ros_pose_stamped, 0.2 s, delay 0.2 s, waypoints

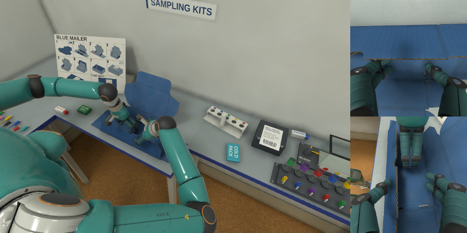R 457 -61 55, 17 66 -73, 98 -2 20, 70, tips 0 -44 146, 12 43 147, -12 43 147. L 474 50 20, 15 -3 -99, 5 100 -2, 70, tips 0 44 145, 12 -45 146, -12 -41 146. Base. Camera 63 -462 724, 59 35 -72, 50 -87 -1
right_pose: {position: {x: 0.4570, y: -0.0609, z: 0.0550}, orientation: {x: -0.640, y: -0.676, z: -0.318, w: 0.179}}
right_gripper: {position: 0.0702}
right_thumb: {thumb_x: 0.0000, thumb_y: -0.0443, thumb_z: 0.1457}
right_index: {index_x: 0.0115, index_y: 0.0428, index_z: 0.1467}
right_middle: {middle_x: -0.0115, middle_y: 0.0433, middle_z: 0.1466}
left_pose: {position: {x: 0.4736, y: 0.0496, z: 0.0199}, orientation: {x: 0.026, y: 0.997, z: -0.014, w: 0.076}}
left_gripper: {position: 0.0701}
left_thumb: {thumb_x: 0.0000, thumb_y: 0.0443, thumb_z: 0.1450}
left_index: {index_x: 0.0115, index_y: -0.0445, index_z: 0.1458}
left_middle: {middle_x: -0.0115, middle_y: -0.0414, middle_z: 0.1463}
base: {forward: 0.0000, left: 0.0000, turn_left: 0.000}

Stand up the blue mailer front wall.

right_pose: {position: {x: 0.4305, y: -0.1068, z: 0.0493}, orientation: {x: -0.629, y: -0.683, z: -0.313, w: 0.201}}
right_gripper: {position: 0.0699}
right_thumb: {thumb_x: 0.0000, thumb_y: -0.0432, thumb_z: 0.1456}
right_index: {index_x: 0.0115, index_y: 0.0428, index_z: 0.1468}
right_middle: {middle_x: -0.0115, middle_y: 0.0434, middle_z: 0.1466}
left_pose: {position: {x: 0.4716, y: 0.0513, z: 0.0112}, orientation: {x: 0.025, y: 0.997, z: -0.014, w: 0.071}}
left_gripper: {position: 0.0674}
left_thumb: {thumb_x: 0.0000, thumb_y: 0.0433, thumb_z: 0.1460}
left_index: {index_x: 0.0115, index_y: -0.0426, index_z: 0.1467}
left_middle: {middle_x: -0.0115, middle_y: -0.0416, middle_z: 0.1463}
base: {forward: 0.0005, left: -0.0005, turn_left: -0.001}
